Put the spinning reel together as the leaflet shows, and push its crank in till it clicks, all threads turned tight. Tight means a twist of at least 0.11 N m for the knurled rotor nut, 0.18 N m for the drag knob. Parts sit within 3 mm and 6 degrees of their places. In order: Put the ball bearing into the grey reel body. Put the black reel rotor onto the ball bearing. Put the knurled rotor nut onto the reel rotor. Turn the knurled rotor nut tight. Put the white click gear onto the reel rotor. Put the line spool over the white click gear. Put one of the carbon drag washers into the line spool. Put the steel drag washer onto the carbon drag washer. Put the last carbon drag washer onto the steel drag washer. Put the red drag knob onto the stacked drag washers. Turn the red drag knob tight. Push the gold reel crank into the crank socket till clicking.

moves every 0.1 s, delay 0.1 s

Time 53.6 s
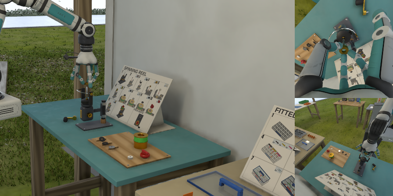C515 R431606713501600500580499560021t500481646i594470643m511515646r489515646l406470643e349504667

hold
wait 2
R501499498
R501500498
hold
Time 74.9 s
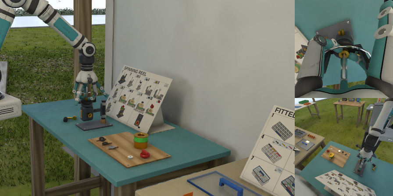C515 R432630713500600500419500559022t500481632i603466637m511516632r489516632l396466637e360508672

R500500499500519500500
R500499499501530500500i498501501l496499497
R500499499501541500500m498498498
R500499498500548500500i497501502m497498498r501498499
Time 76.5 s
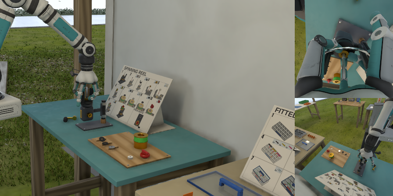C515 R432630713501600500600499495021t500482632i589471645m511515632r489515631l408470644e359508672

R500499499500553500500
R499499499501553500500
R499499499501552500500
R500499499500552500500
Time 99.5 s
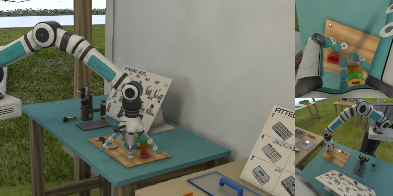C515 R491656618500600500499500600030t500477633i613464629m513519633r486519633l388464629e405543639

R499518500
R498511500
R499504500
R499500500
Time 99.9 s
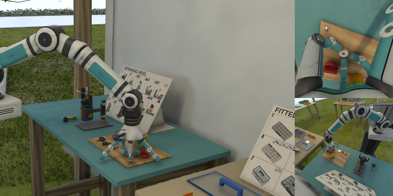C515 R491664618500600500499500600030t500477633i613464629m513519633r486519633l388464629e407547639

Rt500502500m499499500r501499500
Rt500505500m497496500r503496500
hold
Rt500504500m497496500r503496500
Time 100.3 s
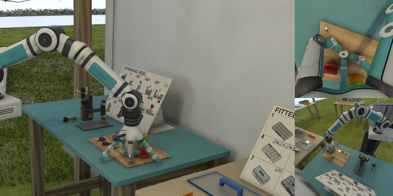C515 R491664618500600500499500600025t500480632i613464629m512517633r488517633l388464629e407547639

Rt500501499i499500501m499499499r501499499l501500501
Rt500503498i496501504m498498498r502497498l505501504
Ri494502505l506502505
Ri494502505m499498499l506502505
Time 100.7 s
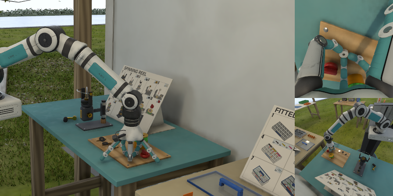C515 R491664618500600500499500600019t500482632i612464630m510514632r490514632l389464631e407547639

Ri494502505l506502505
Ri494502505l506502505
Ri494502504l506502504
R499498500i494502504l505502504
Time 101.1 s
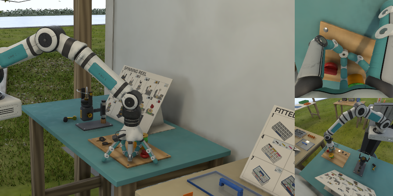C515 R491664618500600500499500600018t500483632i604466637m510514632r490514632l397466638e407547639

R499493500i494502504l504501502
R499486500i493502504l503501502
R498475501500501500500l501500500
R496465503500502500500l502501501
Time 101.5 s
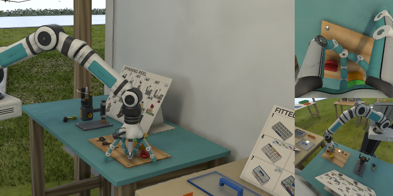C515 R491662618500600500499500600018t500483632i597468641m510514632r490514632l402468641e406546639

R493456508500505500500
R489451514500509500500l503501502
R485451521500511500500l503501502
R480455526500512501500
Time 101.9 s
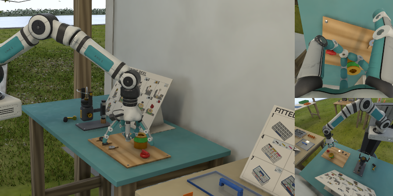C515 R489644622501600500507500600018t500483632i594469643m510514632r490514632l404469642e400536642

R477461531500513501500
R474466535500513500500
R472471539500513500500
R471474540501513501500
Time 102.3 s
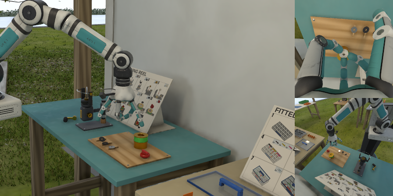C515 R479626637501600499528500596018t500483632i594469643m510514632r490514632l406469643e388523649

R470478541501513501500
R470481542500513501500
R469484543500513500500
R469487544501513500500
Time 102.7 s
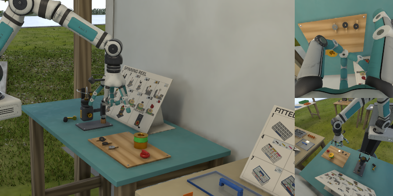C515 R468617656500600499546501589018t500483632i594469643m510514632r490514632l406470643e376514656

R468489544501513501500
R468490544501512501500
R469491544500512500500
R469493544500513500500
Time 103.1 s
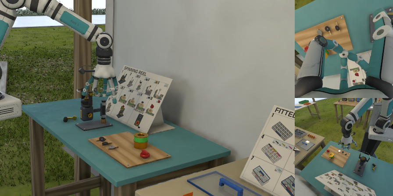C515 R455613675501600500562500579018t500483632i594469643m510514632r490514632l406470643e365508661

R468494544501513501500
R468495544501513501500
R468496544501513500500
R470497543501512500500
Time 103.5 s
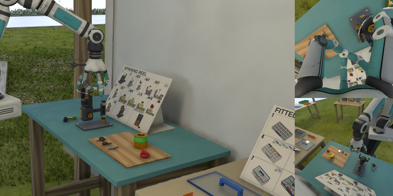C515 R443611695500600499576500565018t500483632i594469643m510514632r490514632l406470643e356506665

R474498536501509501500
R479499529501506501500
R485500520
R490499513500501500500
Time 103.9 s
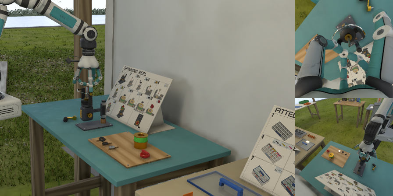C515 R433611710500600500583500555018t500483632i594469643m510514632r490514632l406470643e352505667

R495499506
hold
R500500499501500501500
hold
